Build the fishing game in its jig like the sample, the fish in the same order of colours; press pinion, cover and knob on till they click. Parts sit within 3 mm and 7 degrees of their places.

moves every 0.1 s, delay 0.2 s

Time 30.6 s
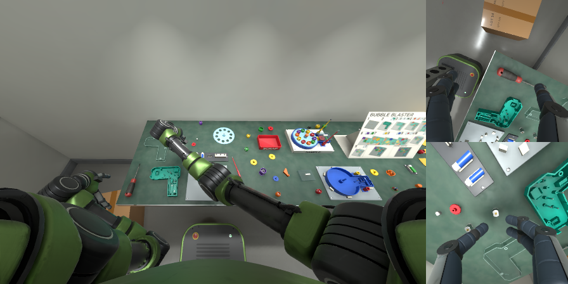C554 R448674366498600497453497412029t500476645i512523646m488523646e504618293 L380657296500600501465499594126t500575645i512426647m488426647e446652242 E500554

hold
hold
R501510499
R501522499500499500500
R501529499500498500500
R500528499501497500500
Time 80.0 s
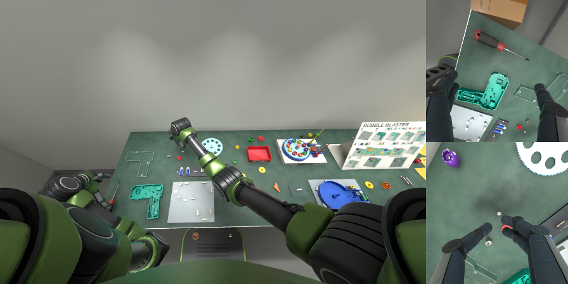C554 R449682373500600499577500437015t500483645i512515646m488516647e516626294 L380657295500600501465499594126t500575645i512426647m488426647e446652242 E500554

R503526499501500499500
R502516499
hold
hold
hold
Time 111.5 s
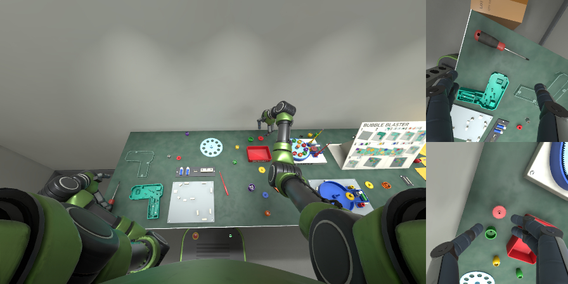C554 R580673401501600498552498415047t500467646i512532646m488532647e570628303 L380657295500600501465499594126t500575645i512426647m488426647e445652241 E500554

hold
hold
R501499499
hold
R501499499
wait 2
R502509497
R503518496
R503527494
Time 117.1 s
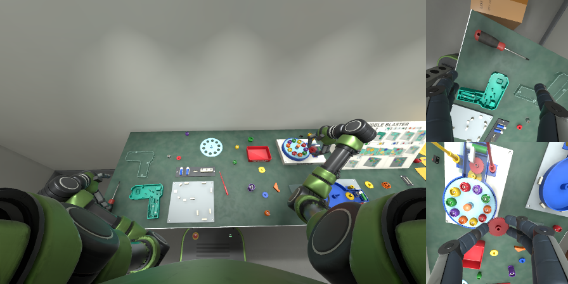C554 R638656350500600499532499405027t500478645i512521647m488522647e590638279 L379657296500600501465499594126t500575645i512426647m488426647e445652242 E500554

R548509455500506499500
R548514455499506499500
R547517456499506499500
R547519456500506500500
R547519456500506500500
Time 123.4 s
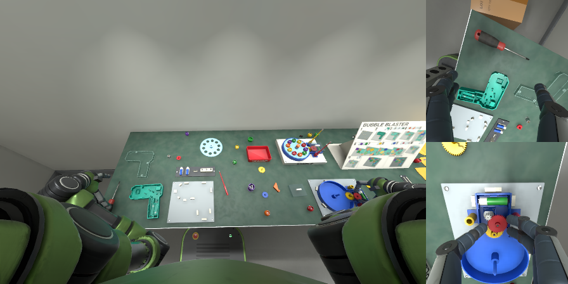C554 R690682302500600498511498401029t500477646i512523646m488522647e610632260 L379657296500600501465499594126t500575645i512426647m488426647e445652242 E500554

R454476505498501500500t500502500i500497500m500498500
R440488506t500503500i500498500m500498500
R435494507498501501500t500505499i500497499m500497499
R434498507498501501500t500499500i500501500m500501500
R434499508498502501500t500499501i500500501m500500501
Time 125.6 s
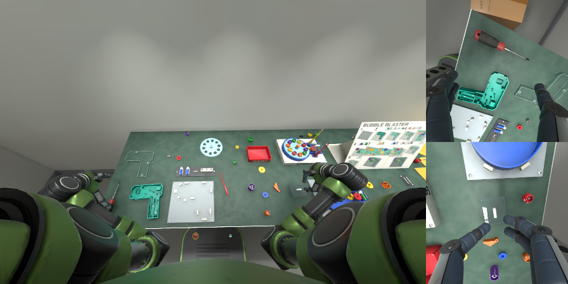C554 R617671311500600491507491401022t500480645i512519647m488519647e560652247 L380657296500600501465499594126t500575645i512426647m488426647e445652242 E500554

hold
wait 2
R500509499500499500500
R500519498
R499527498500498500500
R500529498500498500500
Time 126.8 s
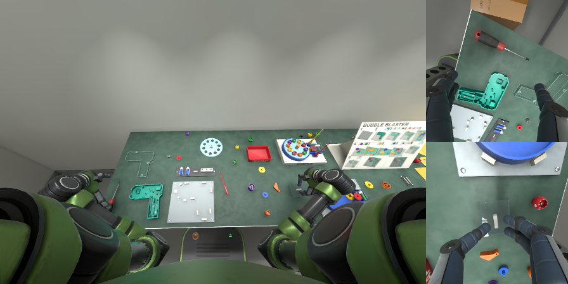C554 R618686310501600491510491401022t500480645i512519647m488519647e556652244 L380657296500600501465499594126t500575645i512426647m488426647e445652242 E500554

R499506499500500500500
hold
hold
Rt500503501i500495500m500495500
Rt500504501i500494500
R500501498t500505500i500494500m500494500
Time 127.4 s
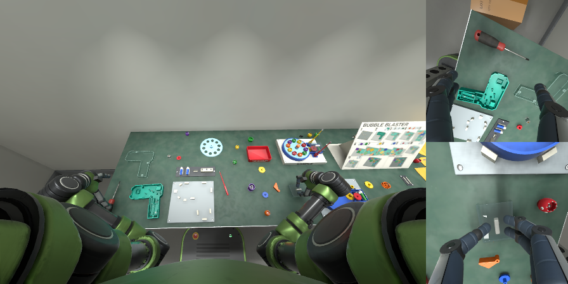C554 R618688311501600492510491401020t500481645i512518647m488518647e555652243 L380657296500600501465499594126t500575645i512426647m488426647e445652242 E500554

Rt500506500i500494500m500494500
Rt500506500i500494500m500494500
Rt500505500i500498500m500494500
Rt500506500i500499499m500500499
Rt500502500i500497499m500498499
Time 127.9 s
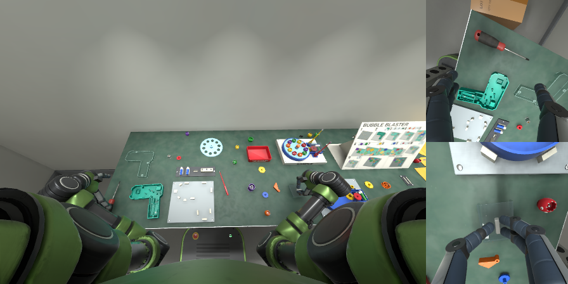C554 R618688310501600492510491401006t500488646i512512648m488511648e555652243 L380657296500600501465499594126t500575645i512426647m488426647e445652242 E500554

Rt500504498i500494498m500495498
Rt500506497i500491497m500491497
Rt500508496i500490497m500490497
hold
Rm500492497
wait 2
R500489500500499500500
R502477500500496500500
R508466499500486500500
R515463498500475500500
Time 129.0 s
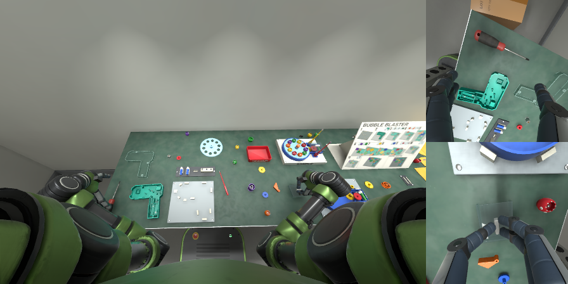C554 R618687310501600491511491401003t500489645i512510647m488510647e556652244 L380657296500600501465499594126t500575645i512426647m488426647e445652242 E500554

R523468497500468501500
R530475496501466499500
R534481495506468494500
R535484494512471488500
R534486493515474483500
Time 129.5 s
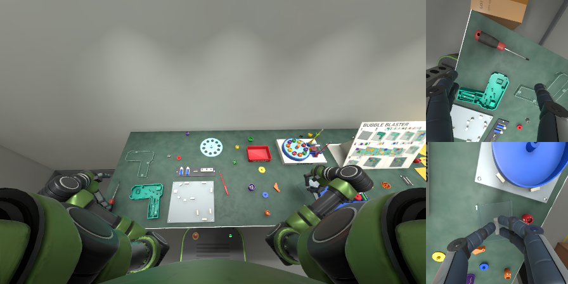C554 R626674310505600493548492413003t500489645i512510647m488510647e568651252 L379657296500600501465499594126t500575645i512426647m488426647e445652242 E500554

R533488493514476479500
R531490494510476476500
R530492495507476474500
R527493496502475473500
R524495496498476473500
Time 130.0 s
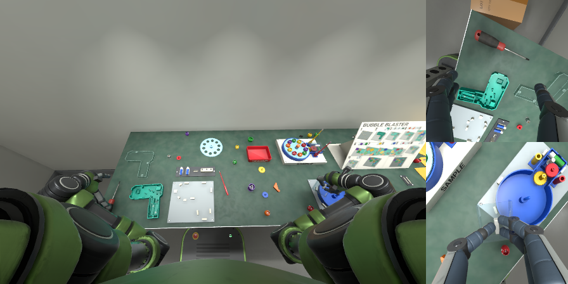C554 R642668308531593519576488436003t500489645i512510647m488510647e569651250 L380657296500600501465499594126t500575645i512426647m488426647e445652242 E500554

R522496496494476474500
R520497496491476475500
R518498497489476476500
R517499497486475477500
R516499498484475478500
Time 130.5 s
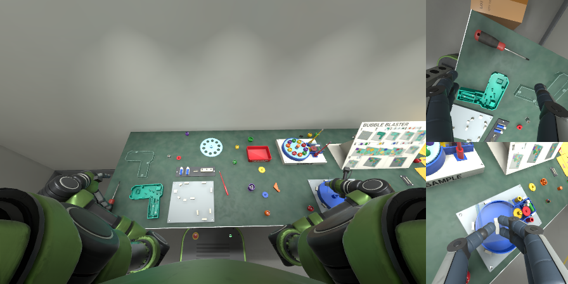C554 R653666307555578531583454468003t500489645i512510647m488510647e567651249 L379657296500600501465499594126t500575645i512426647m488426647e445652242 E500554

R516499498483475480500
R516499498482475482500
R516500497480475484500
R515500497479475486500
R515500498478474488500
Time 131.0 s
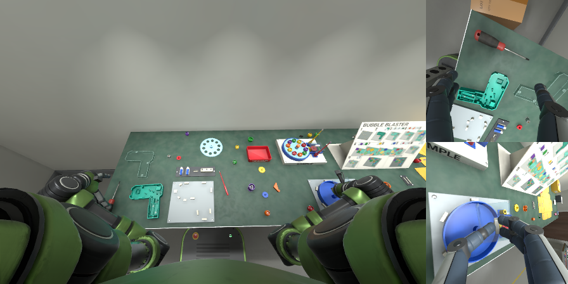C554 R660666306565567537568427512003t500489645i512510647m488510647e568651250 L379657296500600501465499594126t500575645i512426647m488426647e445652242 E500554

R516500498477474490500
R517500498476474492500
R519500497475475495500
R520501497475475498500
R521502498475475501500
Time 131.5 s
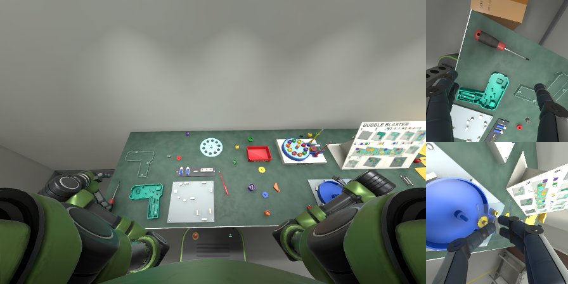C554 R668666306561569539541431559003t500489645i512510647m488510647e574649255 L379657296500600501465499594126t500575645i512426647m488426647e445652242 E500554

R523503498475474504500
R526503498475475508500
R529504497476476512500
R533505497478478517500
R535506497480480520500
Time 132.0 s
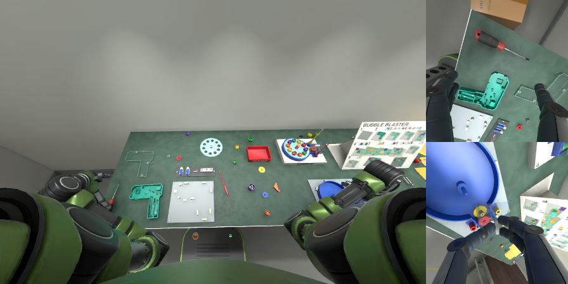C554 R678668305543585530513461591003t500489645i512510647m488510647e589643264 L379657296500600501465499594126t500575645i512426647m488426647e445652242 E500554

R535505497483485522500
R532504497487490522500
R524503497491494518500
R515502498494497514500
R507501498
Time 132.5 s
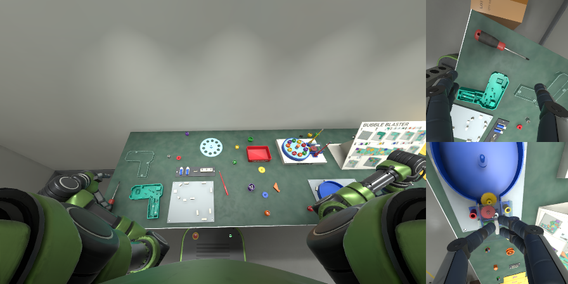C554 R692671304509599512496488599003t500489645i512510647m488510647e613625274 L379657296500600501465499594126t500575645i512426647m488426647e445652242 E500554

hold
hold
hold
hold
hold
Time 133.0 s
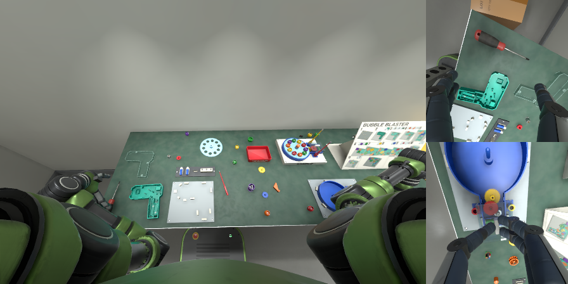C554 R695672304500600508496492600003t500489645i512510647m488510647e618620276 L379657296500600501465499594126t500575645i512426647m488426647e445652242 E500554

hold
R498498499
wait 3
R498509499
R497518498501501500500
R497522498
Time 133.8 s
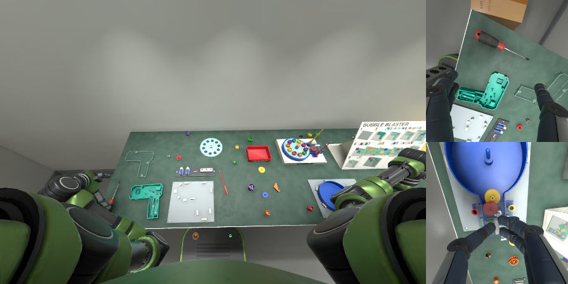C554 R694672304500600508496492600003t500489645i512510647m488510647e617620276 L379657296500600501465499594126t500575645i512426647m488426647e445652242 E500554

R499518498
R499513499
R499509499
R499505500
hold
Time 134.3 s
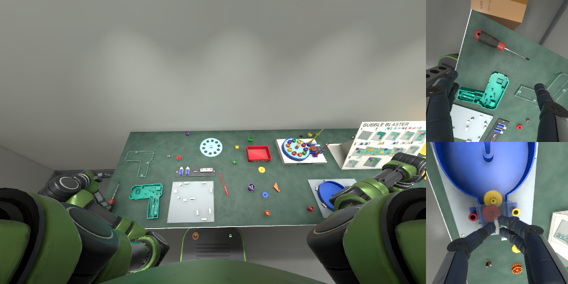C554 R694680303500600509497491600003t500489645i512510647m488510647e617621276 L379657296500600501465499594126t500575645i512426647m488426647e445652242 E500554

hold
hold
R500502499
R499505499
R499507499
R499510499
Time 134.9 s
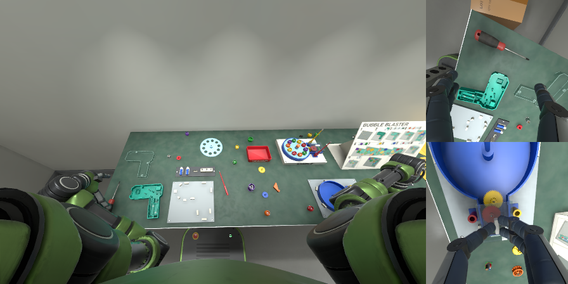C554 R694681303500600509497491600003t500490645i512510647m488510647e617621276 L379657296500600501465499594126t500575645i512426647m488426647e445652242 E500554

R499512499
R499514499
hold
R499513500
hold
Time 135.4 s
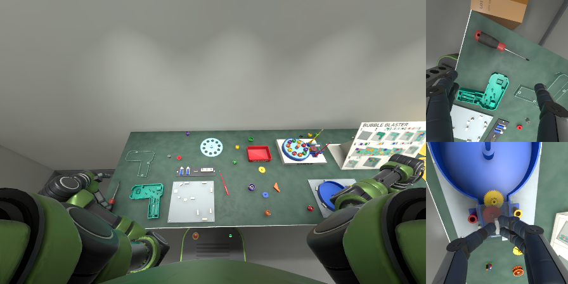C554 R695682304500600509497491600003t500490644i512510647m488510647e619620276 L380658296500600501465499594126t500575645i512426647m488426647e446652242 E500554

hold
R499508500
R499503500
R499498500
R499494499
R499494499
hold
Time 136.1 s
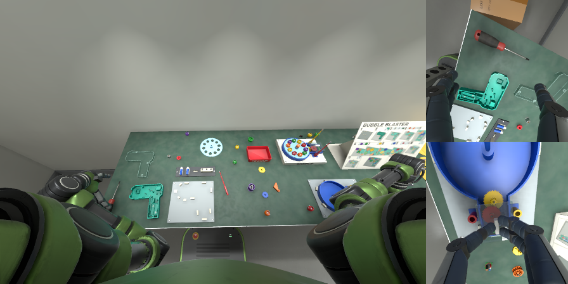C554 R694681303500600509497491600003t500489645i512509647m488510647e617621276 L379657296500600501465499594126t500575645i512426647m488426647e445652242 E500554

hold
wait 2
Rt500510496i500493497
hold
R500500499
R500502499
